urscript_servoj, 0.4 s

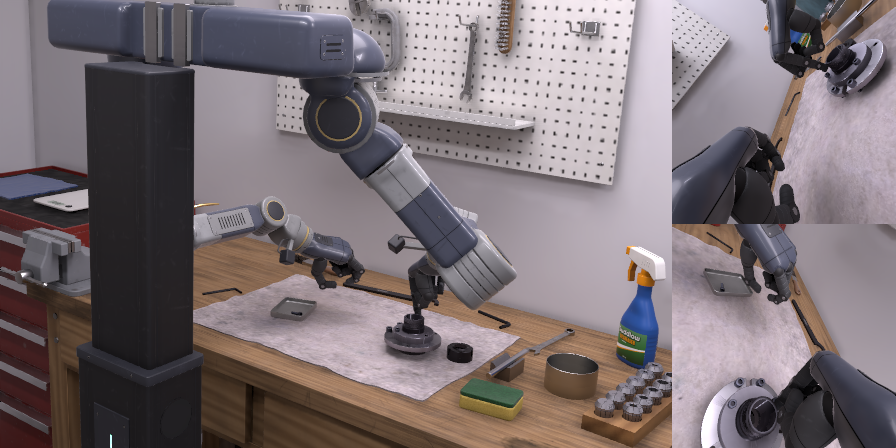R joints 59 44 -94 87 58 -51 -24, 479 -134 70, -1 -1 -100, 63 78 -1, 0, tips 21 44 80, 17 47 124, 6 44 74, -10 40 66, -22 39 60. L joints 56 -3 -63 93 29 -43 -62, 495 70 72, 42 1 -91, -61 74 -27, 8, tips 17 -30 106, 18 -64 108, 7 -43 74, -10 -40 66, -21 -39 60. Torso joints 788. Base. Camera -932 -956 677, 78 57 -26, 60 -80 4
servoj([1.0229, 0.7682, -1.6486, 1.5149, 1.0100, -0.8824, -0.4221]) # right
rq_move(255) # right
set_thumb([0.021, 0.044, 0.080]) # right
set_index([0.017, 0.047, 0.124]) # right
set_middle([0.006, 0.044, 0.074]) # right
set_ring([-0.010, 0.040, 0.066]) # right
set_little([-0.022, 0.039, 0.060]) # right
servoj([0.9829, -0.0608, -1.1010, 1.6166, 0.5011, -0.7427, -1.0826]) # left
rq_move(234) # left
set_thumb([0.017, -0.030, 0.106]) # left
set_index([0.018, -0.064, 0.108]) # left
set_middle([0.007, -0.043, 0.074]) # left
set_ring([-0.010, -0.040, 0.066]) # left
set_little([-0.021, -0.039, 0.060]) # left
set_torso([0.788])
set_base([0.000, 0.000, 0.0000])

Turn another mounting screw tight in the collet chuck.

servoj([0.6966, 0.9511, -1.4972, 1.1004, 1.6262, -1.2187, -1.4476]) # right
set_index([0.017, 0.049, 0.125]) # right
servoj([0.9831, -0.0613, -1.1004, 1.6162, 0.5013, -0.7427, -1.0836]) # left
rq_move(232) # left
set_index([0.018, -0.063, 0.108]) # left
set_base([0.000, 0.000, 0.0002])
